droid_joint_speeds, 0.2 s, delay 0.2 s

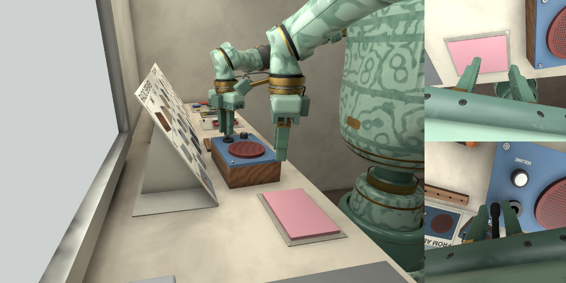R joints 70 23 -73 90 105 -117 -117, 492 -95 895, -1 1 -100, -61 79 1, 24. L joints 107 39 -116 119 110 -81 90, 401 158 934, 1 -1 -100, -21 -98 0, 46. Torso joints 336. Base. Camera 556 629 1145, -3 -93 -37, -100 4 -3

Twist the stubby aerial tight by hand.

[0.01, 0.00, -0.01, 0.01, 0.01, 0.00, 0.03, 1.00, 0.00, 0.00, 0.00, 0.00, 0.00, 0.00, 0.00, 0.58, 0.000, 0.000, 0.000, 0.00]
